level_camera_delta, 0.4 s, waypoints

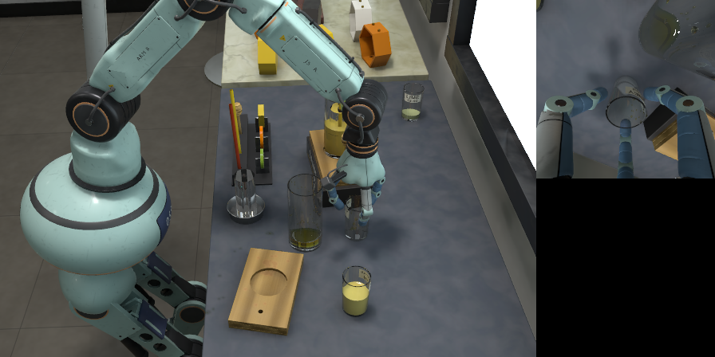R 151 921 1028, 0 100 0, -16 0 99, 58, tips 0 -36 146, 32 18 146, -32 19 146. Base. Camera 997, -2 63 78, 100 4 0

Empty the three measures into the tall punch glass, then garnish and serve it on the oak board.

R500497500500500500503t500498500i502501500m499500500 B500500500
